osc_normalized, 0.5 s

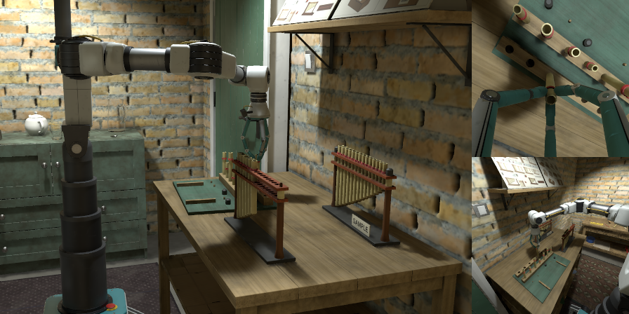R 632 -98 953, 0 0 -100, -6 100 0, 11, tips 0 -11 199, 11 6 199, -11 6 199. Base. Camera 66 -1854 1333, 26 94 -20, 96 -26 1

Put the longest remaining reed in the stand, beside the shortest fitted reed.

[-0.031, -0.104, 0.394, -0.003, 0.003, 0.001, 1.00, 0.000, 0.000, 0.000, 0.000, 0.000, 0.000, 0.000, 0.000, 0.000, 0.000, 0.000, 0.000]
